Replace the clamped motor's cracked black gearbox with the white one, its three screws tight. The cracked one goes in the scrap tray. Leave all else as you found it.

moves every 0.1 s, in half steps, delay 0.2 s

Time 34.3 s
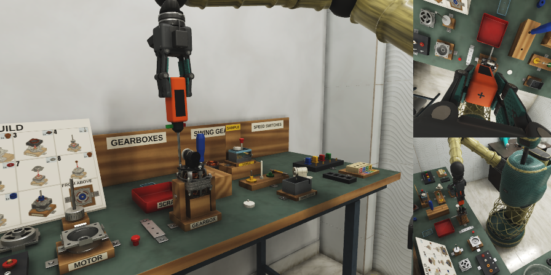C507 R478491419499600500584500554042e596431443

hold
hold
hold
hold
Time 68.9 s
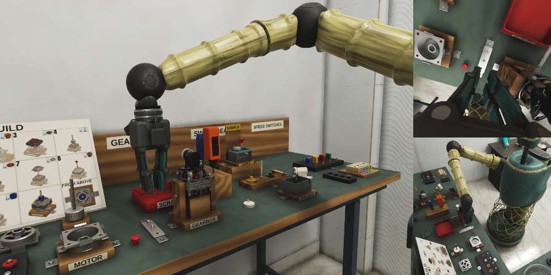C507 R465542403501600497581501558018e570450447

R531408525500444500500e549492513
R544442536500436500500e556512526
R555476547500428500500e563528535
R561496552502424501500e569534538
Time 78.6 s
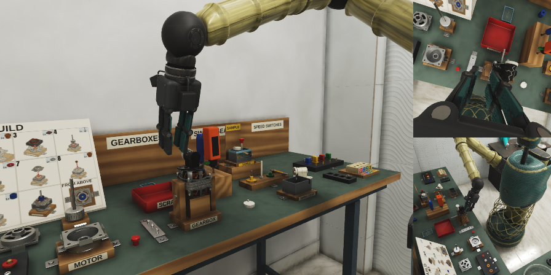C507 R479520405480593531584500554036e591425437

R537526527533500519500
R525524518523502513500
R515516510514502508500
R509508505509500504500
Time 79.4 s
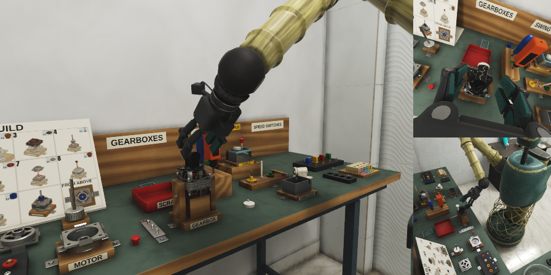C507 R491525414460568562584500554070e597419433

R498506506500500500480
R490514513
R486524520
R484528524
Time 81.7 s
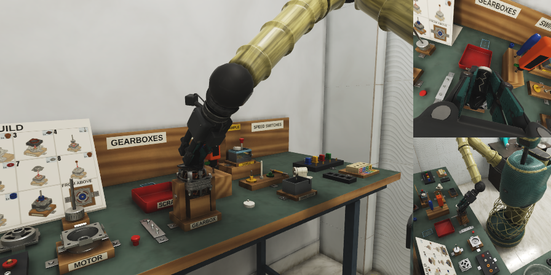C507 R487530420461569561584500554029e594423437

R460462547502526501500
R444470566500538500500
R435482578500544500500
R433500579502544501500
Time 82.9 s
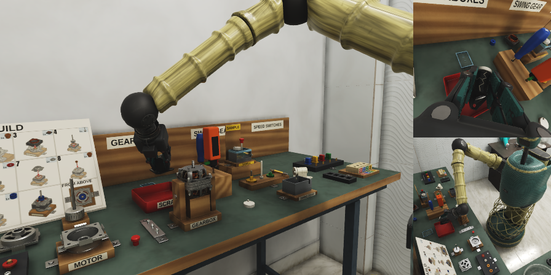C507 R460545453505568573600500493028e556438431

R493536508
R496522505502504501500
R497510501
R498502499500500500500
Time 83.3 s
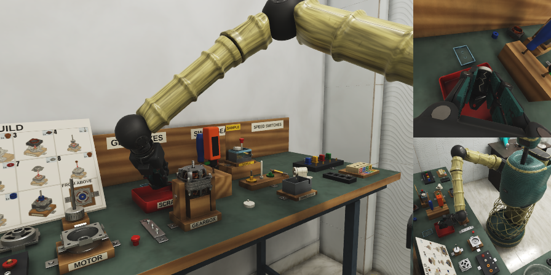C507 R457556455509568573599500488028e549447432

R500498500
hold
R500502500
R500518500
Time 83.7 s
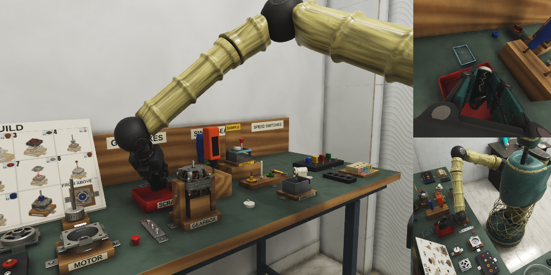C507 R457557456510568573599500487028e548448432

R500536500
R500540500
R500536500
R501528498
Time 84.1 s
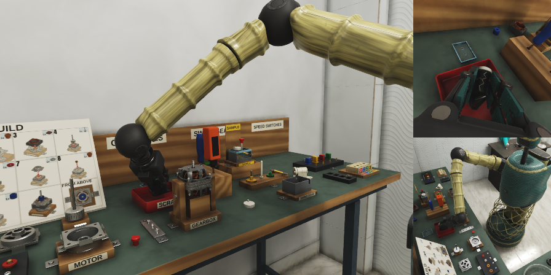C507 R457562456510568573599500487028e546451433

R501518498
hold
hold
hold
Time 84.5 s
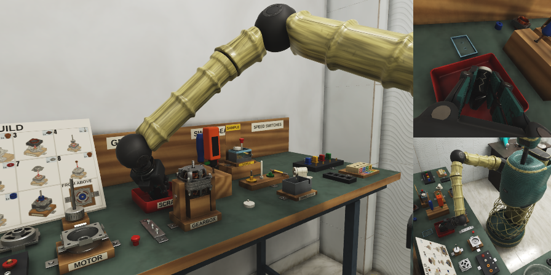C507 R457567456510568573599500487028e544454433

R500500500500500500522
hold
hold
hold
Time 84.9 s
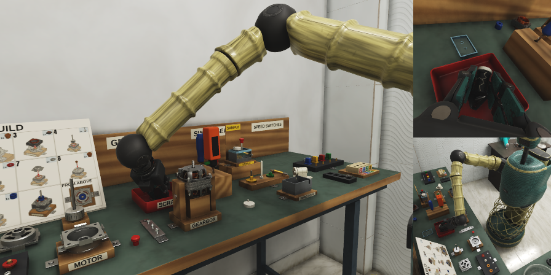C507 R457567456510568573599500487043e544454433

R498496499
R499480497
R500456496
R501424496
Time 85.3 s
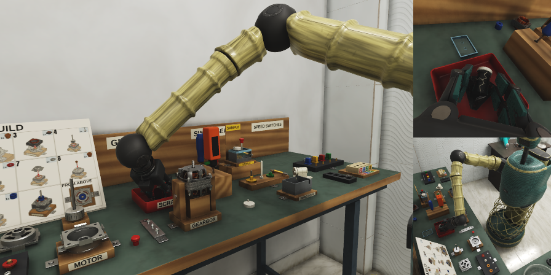C507 R457567456510568573599500487051e544454433

R503400497500498500500
R508386501
R514378503500496500500
R517376507500494500500
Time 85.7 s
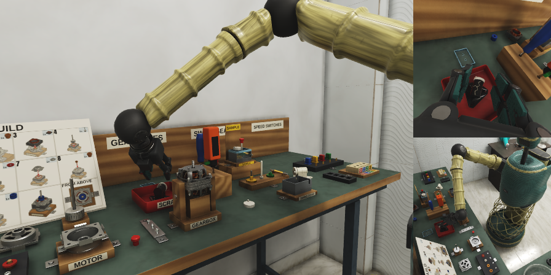C507 R457549455509568573599500488051e550445432

R517376507500494500500
R520380508498492499500
R528382511500490500500
R553400518500482500500
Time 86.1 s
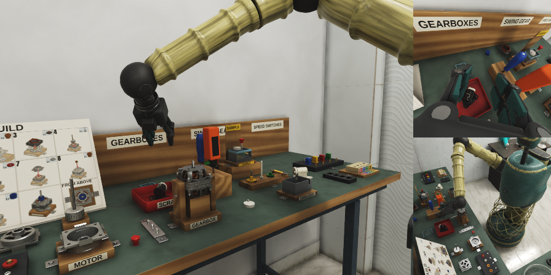C507 R461521456505568573600500493051e563431430

R580426527500472500500
R598460534500464500500
R604486536500462500520
R601498533500464500500e664526542
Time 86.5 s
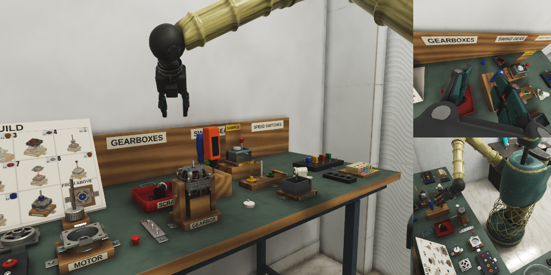C507 R475502461492568573599500510051e586421432

R597500531500464500500
R597500531498464499500
R595500531498466499500
R592500529500468500500
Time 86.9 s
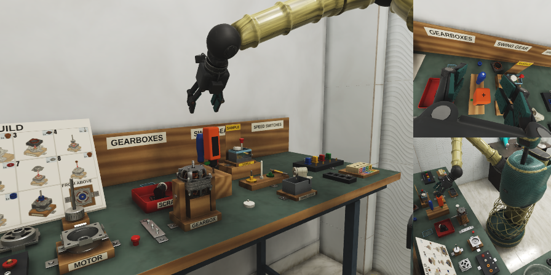C507 R497501469472568568592500538071e623425441

R590500529500466500500
R590500529500466500500
R589502530500468500500
R585504529500468500500
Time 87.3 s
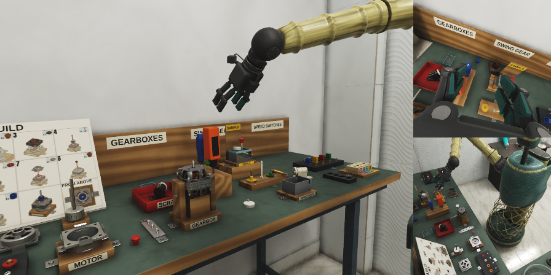C507 R518501476455568558579500561071e658440445

R586506527501468498500
R588512528501468498500
R586522527498468499500
R584528526500468500500
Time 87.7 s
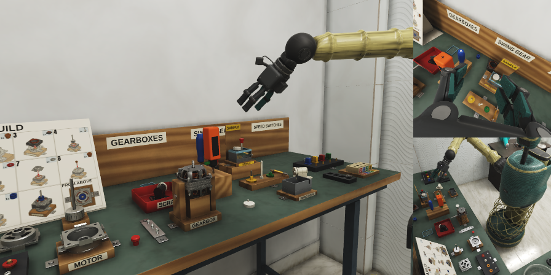C507 R537502483442568546562500579071e687465443

R582538526500470500500
R582548526501470498500
R583560528501470498500e536634467
R585576529499468497500
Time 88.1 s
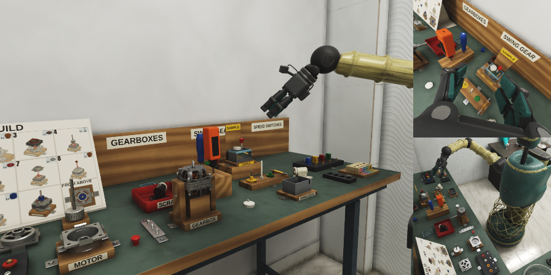C507 R556510489433568530541500591071e705498439

R584586526499470497500
R579590524500472500500
R577594523501472498500
R577598523501472498500
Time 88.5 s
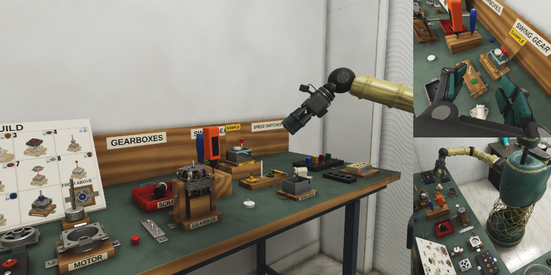C507 R574527495428568514519500598071e712527430

R571590521501474498500
R561578520499478497500
R546568514499484497500e513498484
R528560506501490498500e513488488
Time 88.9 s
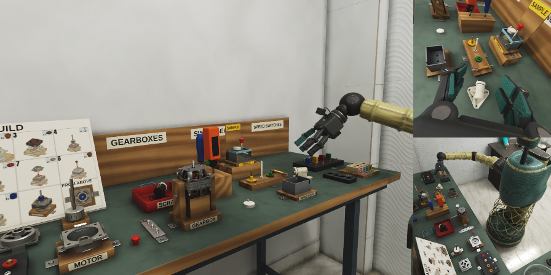C507 R591547500426567499498500600071e715544421

R513544501
R501526498
R495510496
hold
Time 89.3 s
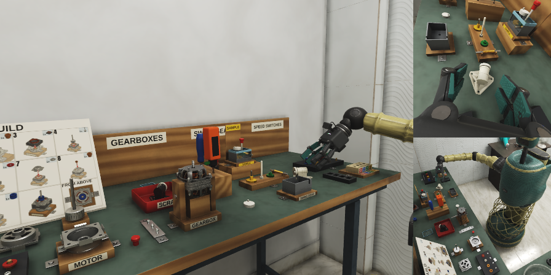C507 R597560503426567493491500600071e717545418

R495498496501500498500
hold
hold
hold
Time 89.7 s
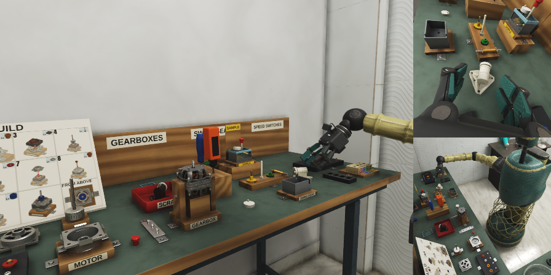C507 R597560502427568494491500600071e717545418

hold
hold
hold
hold
